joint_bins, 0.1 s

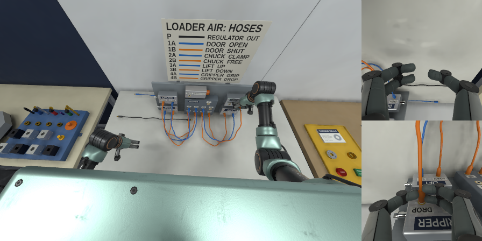R joints 24 16 83 16 -93 -94, 591 -344 162, 25 1 -97, -3 100 0, 6, tips 0 -13 130, 12 8 131, -12 12 132. L joints -28 30 131 23 -84 -74, 328 300 128, 26 -2 -96, 5 100 -1, 22, tips 0 20 129, 12 -19 130, -12 -19 130. Torso joints 862. Base. Camera 115 4 787, 50 3 -86, 6 -100 0

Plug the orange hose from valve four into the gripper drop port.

130 128 125 128 129 127 0 128 128 128 128 128 128 128 128 128 128 128 128 128 128 128 45 128 128 128 128 128 128 128 128 128 128 128 128 128
